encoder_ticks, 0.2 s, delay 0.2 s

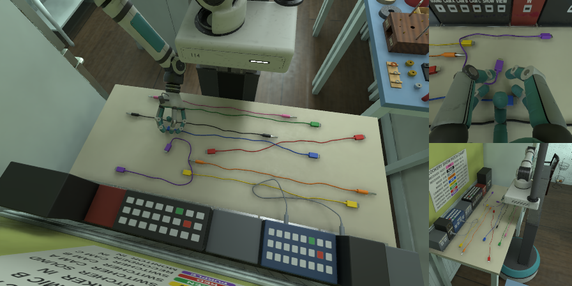R joints 88 71 137 -70 -60 110, 272 -185 40, 82 1 -58, -46 -59 -66, 37, tips 0 -28 146, 27 -9 147, 18 25 148, 12 -16 93, -30 -10 149. Torso joints 856. Base. Camera 598 126 735, -39 -15 -91, -21 97 -7
3048,2860,3611,1250,1362,3304,37,0,-28,146,27,-9,147,18,25,148,12,-16,93,-30,-10,149,856,0,0,2048

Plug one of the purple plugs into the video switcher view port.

3048,2860,3611,1250,1362,3304,30,0,-28,147,27,-9,146,12,16,149,12,-16,93,-18,-6,149,856,0,0,2048
